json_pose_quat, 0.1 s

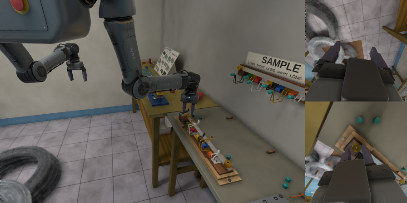R 358 -531 886, 0 0 -100, -27 -96 0, 37. L 505 238 1001, 0 0 -100, 0 -100 0, 94. Base. Camera -493 -440 1387, 88 13 -46, 15 -99 0
{"right": {"position": [0.358, -0.531, 0.886], "rotation": [0.000, -0.990, 0.138, 0.000], "gripper": 0.037}, "left": {"position": [0.505, 0.238, 1.001], "rotation": [0.000, 1.000, 0.000, 0.000], "gripper": 0.094}, "base": [0.000, 0.000, 0.000]}

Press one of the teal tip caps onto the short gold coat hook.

{"right": {"position": [0.364, -0.533, 0.889], "rotation": [0.000, -0.994, 0.113, 0.001], "gripper": 0.026}, "left": {"position": [0.505, 0.239, 1.001]}}
